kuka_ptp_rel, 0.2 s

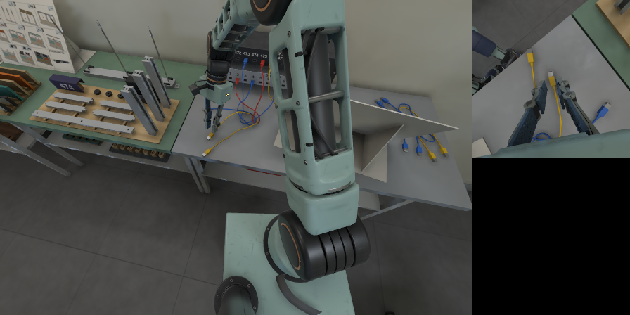R joints -16 40 8 96 12 54 -131, 450 244 821, -24 17 -95, 56 83 1, 22. Torso joints 288. Base. Camera -15 136 1406, 49 1 -87, 3 -100 0

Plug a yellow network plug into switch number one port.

PTP_REL {A1 -1.13, A2 1.17, A3 -0.48, A4 0.94, A5 -1.26, A6 -3.14, A7 0.76}
